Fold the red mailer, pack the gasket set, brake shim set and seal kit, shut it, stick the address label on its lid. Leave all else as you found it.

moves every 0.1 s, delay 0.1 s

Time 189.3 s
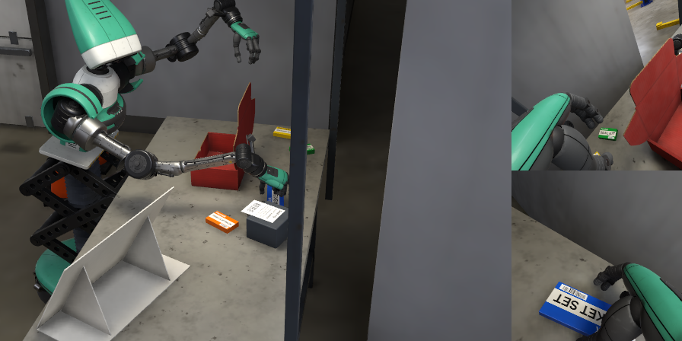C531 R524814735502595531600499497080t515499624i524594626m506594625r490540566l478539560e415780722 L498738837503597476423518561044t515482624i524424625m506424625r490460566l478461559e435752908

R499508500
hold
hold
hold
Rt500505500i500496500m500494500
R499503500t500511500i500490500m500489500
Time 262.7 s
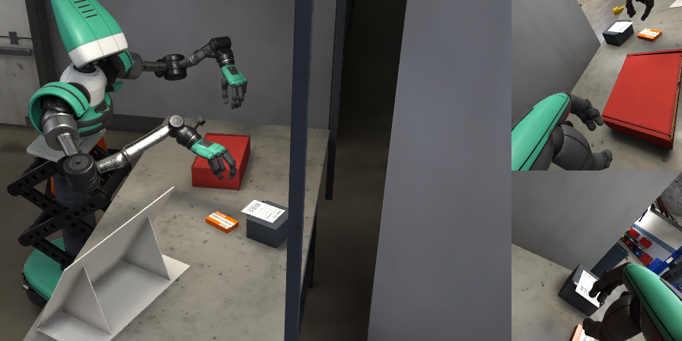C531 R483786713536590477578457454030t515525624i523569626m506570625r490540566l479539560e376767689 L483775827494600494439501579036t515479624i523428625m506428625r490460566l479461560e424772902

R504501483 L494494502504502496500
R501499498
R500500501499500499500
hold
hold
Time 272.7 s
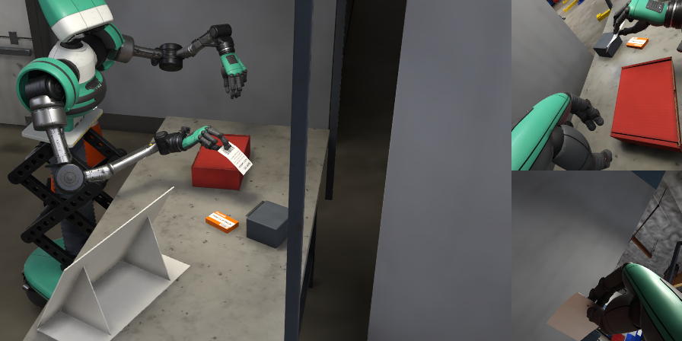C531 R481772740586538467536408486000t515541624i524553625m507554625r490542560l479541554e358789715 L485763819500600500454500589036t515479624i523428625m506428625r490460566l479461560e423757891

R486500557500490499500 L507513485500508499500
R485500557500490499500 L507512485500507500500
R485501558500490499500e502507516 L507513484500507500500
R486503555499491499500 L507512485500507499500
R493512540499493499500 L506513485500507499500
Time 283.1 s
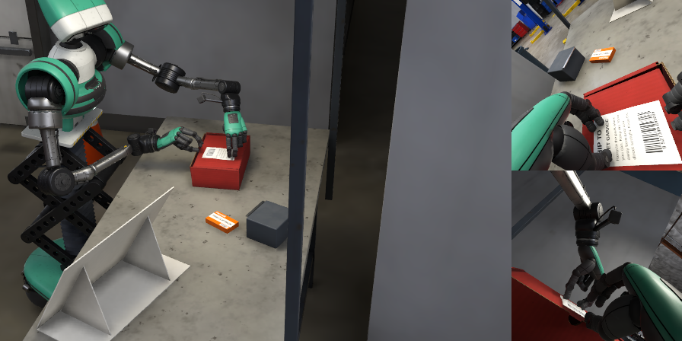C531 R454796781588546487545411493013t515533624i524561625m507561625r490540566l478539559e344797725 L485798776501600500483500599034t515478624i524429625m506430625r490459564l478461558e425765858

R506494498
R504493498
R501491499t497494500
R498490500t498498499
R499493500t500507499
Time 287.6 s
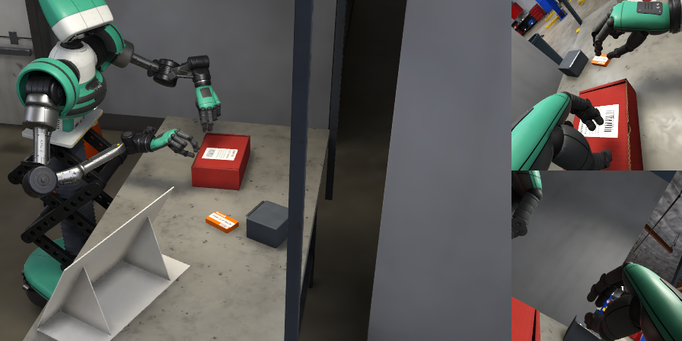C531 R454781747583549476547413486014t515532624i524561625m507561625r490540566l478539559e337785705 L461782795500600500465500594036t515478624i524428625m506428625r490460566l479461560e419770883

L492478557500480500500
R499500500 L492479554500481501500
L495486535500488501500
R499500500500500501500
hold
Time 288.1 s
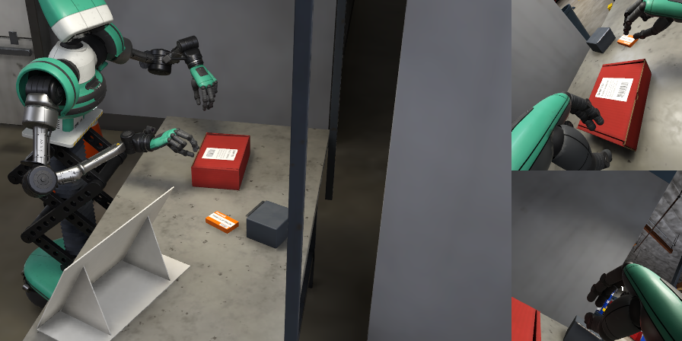C531 R453781747584549476547413486014t515532624i524561625m507561625r490540566l478539559e337785705 L458773818501600499441501580036t515478624i524428625m506428625r490460566l479461560e410767902

R501500499 L500500499
hold
R501488499503501505500t500494500i500506500m500506500 L499490501499497498500
R502467499507503515500t500489500i500512500m500512500 L500474502496493495500
R503451496510504524500t500484500i500516500m500516500 L504462506494489491500
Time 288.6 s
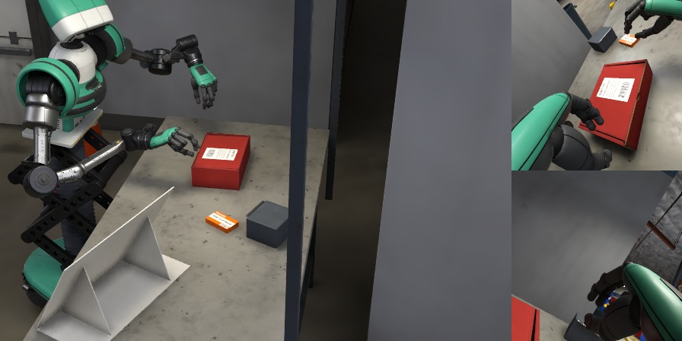C531 R454778747580554476552416484020t515529624i524564625m507565625r490540566l478539559e338785705 L458770818502600499438502579036t515478624i524428625m506428625r490460566l479461560e411766902

R504449492511503529500t500484500i500515500m500515500 L512461513492487490500
R505454485512502530500 L519465519492487490500
R506460477512502530500 L525470524492487490500
R508465468512502530500 L528474526492487490500
R509469461512503530500 L529477527493487490500
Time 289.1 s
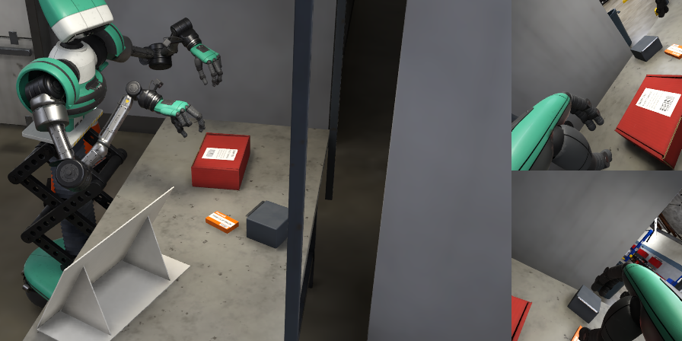C531 R455757739543589486583455467055t515511624i524582625m507582625r490540566l478539559e364781708 L467753825521597488425524562036t515478624i524428625m506428625r490460566l479461560e410762907

R510472457512503530500 L529478527493488490500
R511474455511502529500e536448490 L530478527493488490500
R512475454511502529500e521431474 L530479527492488490500
R511475452510503529500e509418469 L530479527493487490500
R508479458509504523500e503430478 L524482522494490492500
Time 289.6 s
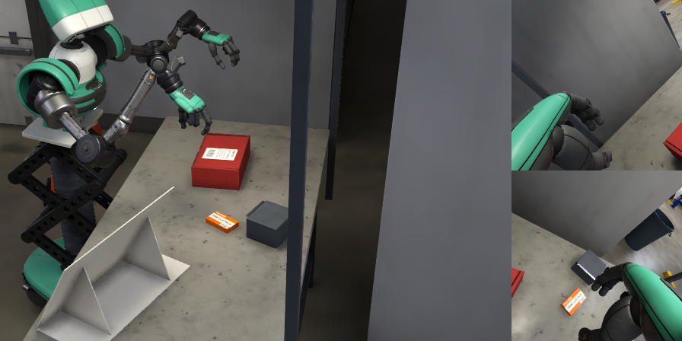C531 R459744717492600505591509459056t515511624i524582625m507582625r490540566l478539559e385758705 L483741839540590481420544540036t515478624i524428625m506428625r490460566l479461560e406761911

R504487475505503511500e500461490 L513489512497494495500
hold
L500499500
hold
R500501500500500500500
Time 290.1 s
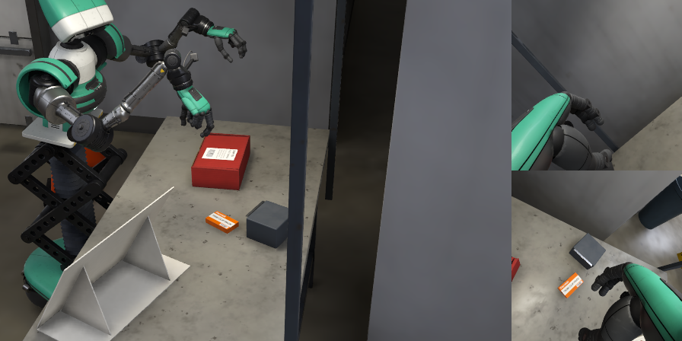C531 R460739709477597511587526458056t515511624i524582625m507582625r490540566l478539559e385739699 L489737843546587481420550533036t515478624i524428625m506428625r490460566l479461560e405761912

hold
B500498500
B500493499
B499485498
B499476497
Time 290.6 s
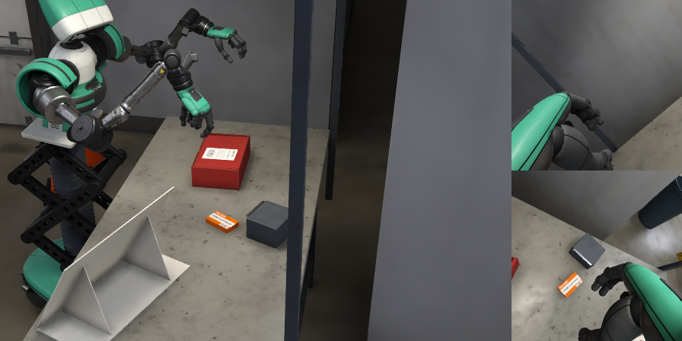C531 R459739708477597511587526457056t515511624i524582625m507582625r490540566l478539559e385739698 L488738842546587481420550533036t515478624i524428625m506428625r490460566l479461560e405761911

B499467496
B499459494
B498452493
B497446493
B497441492
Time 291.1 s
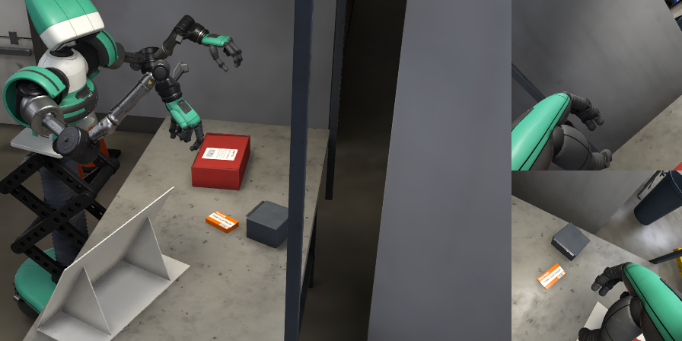C531 R453740686477597512586526456056t515511624i524582625m507582625r490540566l478539559e379739680 L484738820546587480420550534036t515478624i524428625m506428625r490460566l479461560e402761893

B497437491
L499499499 B498435491
R500500499 B497434491
B497434491
B497435491
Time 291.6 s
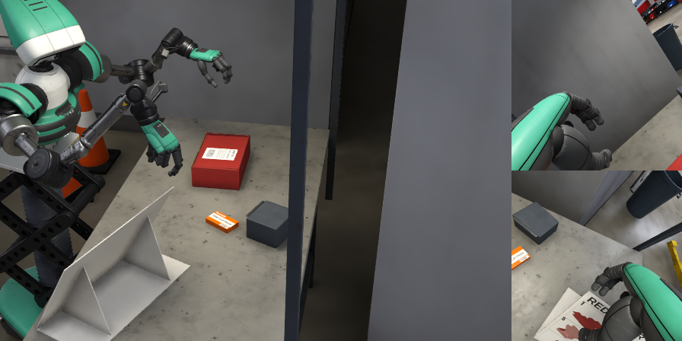C531 R440740651477597513584526453056t515511624i524582625m507582625r490540566l478539559e367739649 L476738784545587479422550537036t515478624i524428625m506428625r490460566l479461560e397761860

B498438492
B497442492
B498447493
B498453494
B499461495
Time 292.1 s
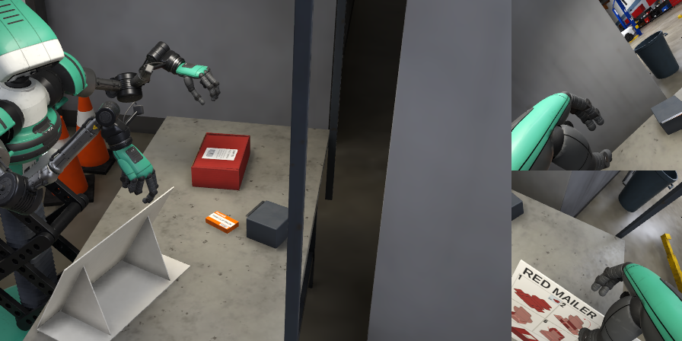C531 R428740619478597513583526451056t515511624i524582625m507582625r490540566l478539559e354739619 L467737751545587478423550539036t515478624i524428625m506428625r490460566l479461560e390761829

B498469496
B499478497
B499487498
hold
hold
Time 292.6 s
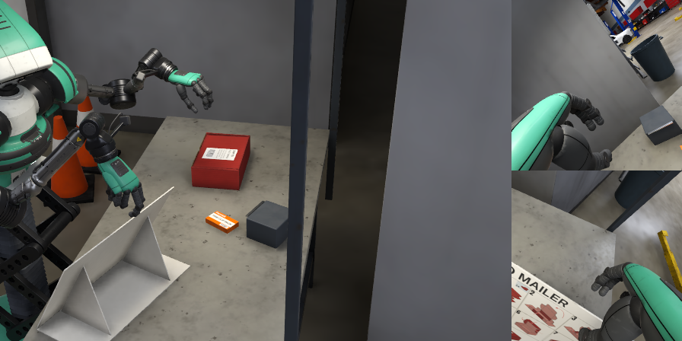C531 R423740606478597514583526450056t515511624i524582625m507582625r490540566l478539559e348739604 L463737738545587478423550540036t515478624i524428625m506428625r490460566l479461560e387761814

hold
hold
hold
hold
hold
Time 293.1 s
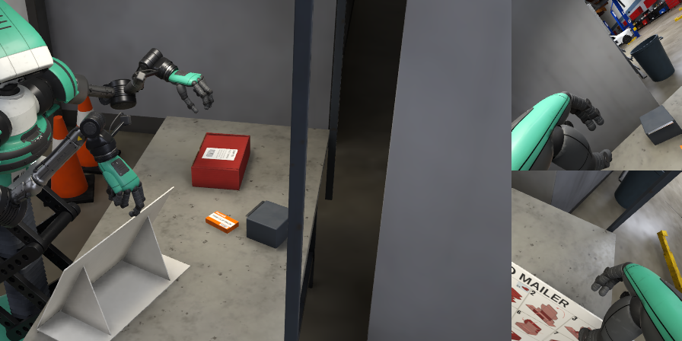C531 R423740607478597513583526450056t515511624i524582625m507582625r490540566l478539559e348739604 L463737738545587477423550540036t515478624i524428625m506428625r490460566l479461560e387761814

hold
R502514498501500502500t500506500i500495500m500495500e496500497
R504528495503501505500t500507500e491499494
R502534495503501505500i500495500m500495500e488500492
R498529498502500503500t500504500i500495500m500495500e486502491
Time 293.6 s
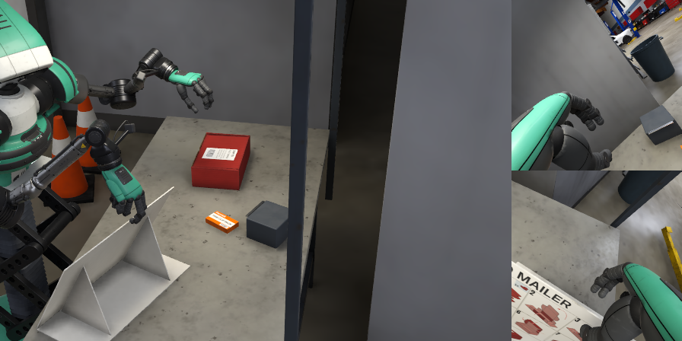C531 R424747606474595516581531450046t515516624i524577625m507578625r490540566l478539559e346739603 L463737739545587477423550540036t515478624i524428625m506428625r490460566l479461560e386761814

R493525502501500502500t500504500i500495500m500495500e485504491
R491521505501500502500t499500500i500499500m500499500e487506493
R494512504t500510499i499495499m500495499r500500499l501500499
Rt500501500i500499500m500499500r500500501l501500500
Rt501506499i500496499m500496499r499500500
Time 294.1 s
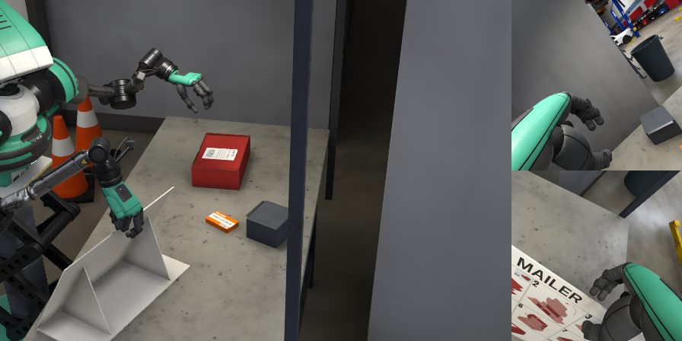C531 R421757607471594517580534451033t515523624i523571625m507572625r490540565l479539559e340741600 L463737738545587477423550540036t515478624i524428625m506428625r490460566l479461560e387761814

Rt500497500i500502500m500501500r500500501
hold
hold
R499499500
R498499501
R497498501
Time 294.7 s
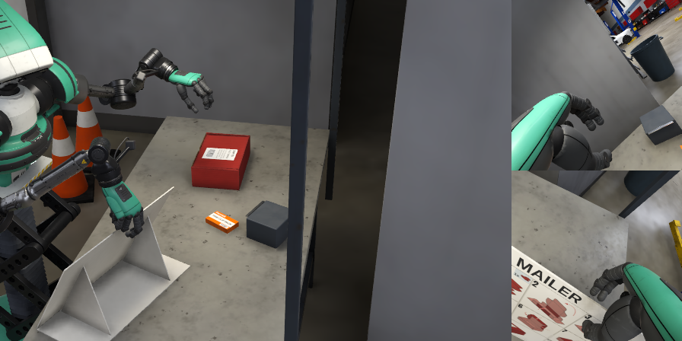C531 R421757607471594518580534451035t515522624i523573625m507572625r490540566l479539559e340741600 L463737738545587477423550540036t515478624i524428625m506428625r490460566l479461560e387761814

hold
hold
hold
Rt500504500i500497500m500496500
Ri500496500
Rt500504500m500496500
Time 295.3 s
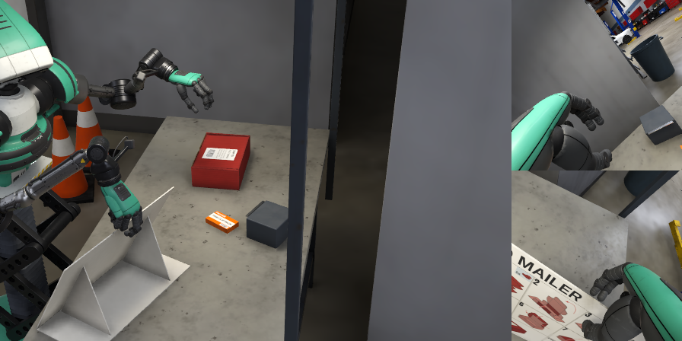C531 R420756608471594518580534451034t515522624i523572625m507571625r490540566l479539559e340741599 L463738738545587477423550540036t515478624i524428625m506428625r490460566l479461560e387761814

Rt500503500i500496500m500496500
Rt500503500i500496500m500496500
Rm500496500
Rt500503500i500496500m500496500
Rt500503500i500496500m500496500
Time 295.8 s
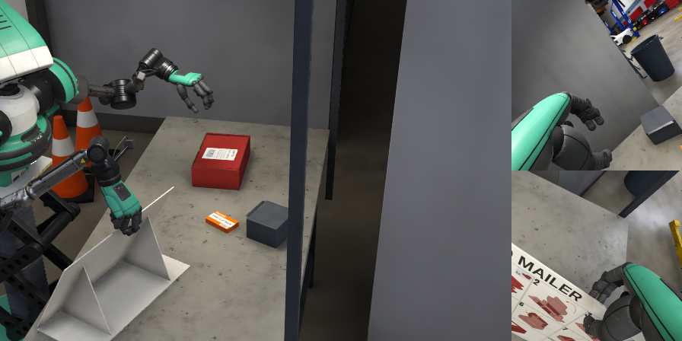C531 R420756608471594518580534451022t515528624i523566625m507564625r490540566l479539559e340741599 L463737738545587477423550540036t515478624i524428625m506428625r490460566l479461560e387761814

Rt500503500i500496500m500496500
Rt500503500i500496500m500496500
Rt500503500i500496500m500495500
Rt500503500i500496500m499500500
Rt500503500i500496500m500501500
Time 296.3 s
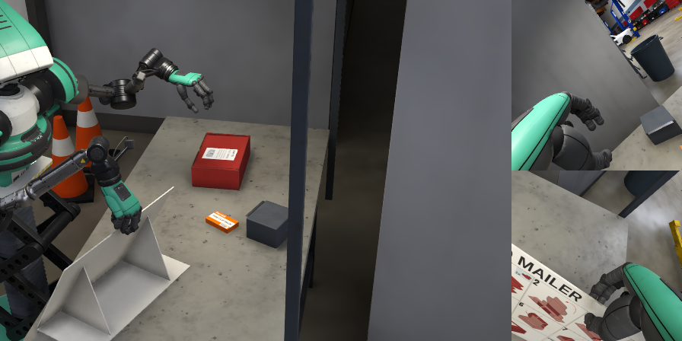C531 R420757608471594518580534451012t515532624i524559625m507559625r490540566l479539559e340741599 L463738738545587477423550540036t515478624i524428625m506428625r490460566l479461560e387761814

Rt500503500i500496500m500502500
Rt500504500i500501500
Ri500501500
Rt500504500
Rt500503500
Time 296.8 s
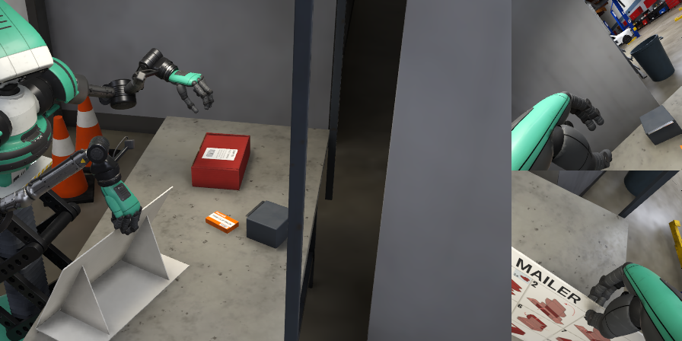C531 R420757608471594518580534451007t515537624i524558625m506560625r490540566l479539559e340741599 L463737738545587477423550540036t515478624i524428625m506428625r490460566l479461560e387761814

Rt499503500
Rt499503500
Rt500503500
Rt501505498i499496499m500496499r500500499
Rt502517492i498490496m499490495r500500497l500500498
Rt504529484i497484493m499485492
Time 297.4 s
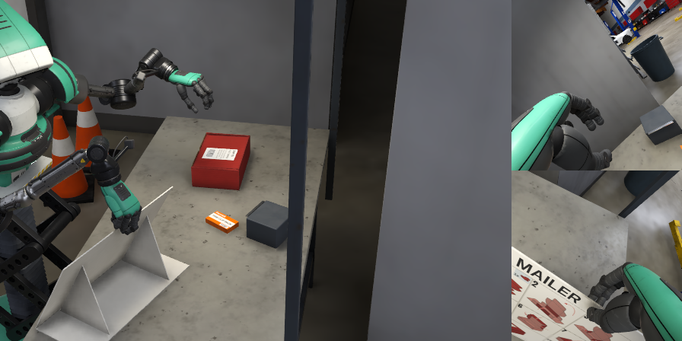C531 R420756608471594518580534451002t515541624i524557625m506559625r490540566l479539559e340741599 L463737739545587477423550540036t515478624i524428625m506428625r490460566l479461560e387761814

Rt505533481i497482492m499485492r500500497l500500497
Rt505531482r500500497
R500499500t504531482m498485492l501501498
Rr500500497l501501498
R496493502l500501498e498495498
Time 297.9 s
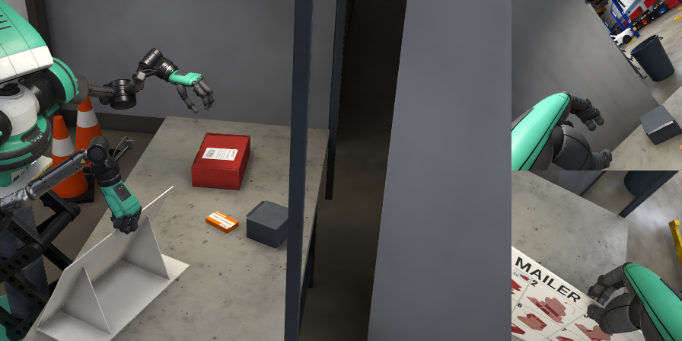C531 R420757608471594518580534451000t517544623i527555625m506556624r491540561l479540556e340741599 L463737738545587477423550540036t515478624i524428625m506428625r490460566l479461560e387761814

R491485505i493483492r500500497l500500498e493488495
R488476507e493481494
R487471508i495482491r499501498l500501498e492477494
R488467507e494474496
R490465506e496472498
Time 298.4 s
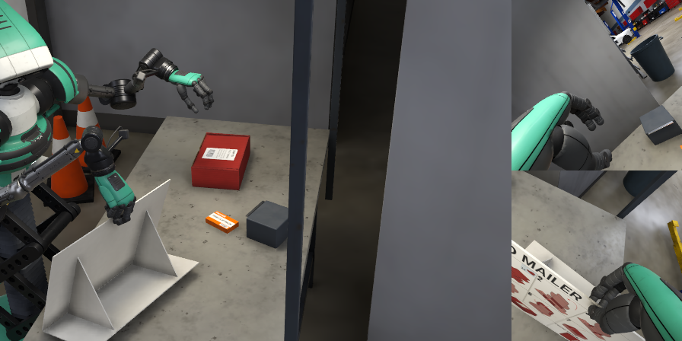C531 R416749610471594517580534451000t515544623i523556625m503555624r490540558l479541553e337734597 L463738738545587477423550540036t515478624i524428625m506428625r490460566l479461560e387761814

R494474505r500501499l500500499e496480499
Re499492500
R499497500
R500499499t503533480r500501499
hold
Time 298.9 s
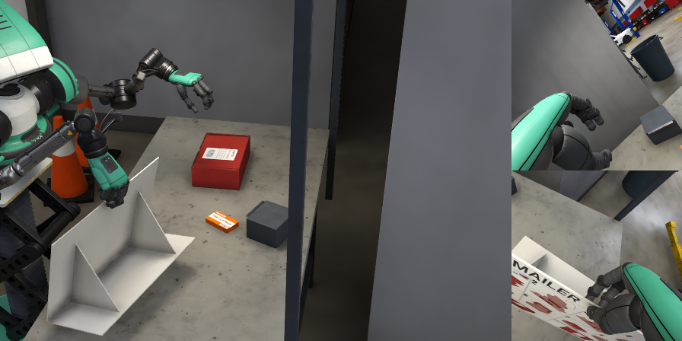C531 R413740612471594518580534451000t516542623i527554624m503555624r490542557l478541551e336727597 L463737739545587477423550540036t515478624i524428625m506428625r490460566l479461560e387761814

B500501500
B498507503
Ri492483491r500501500 B495517506
B492527510
B490536513
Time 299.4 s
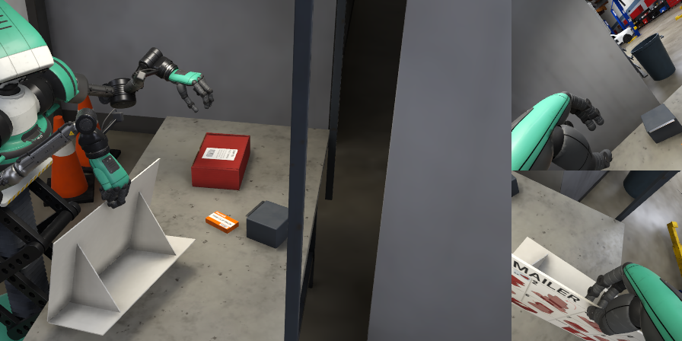C531 R414740614470594518580535452000t516542623i527554624m503555623r490543556l478541551e337727600 L463737741545587478423550540036t515478624i524428625m506428625r490460566l479461560e386761818

B487543517
B485549518
B484552520
Rt503533481i494481491m502486492 B484553520
B485552520
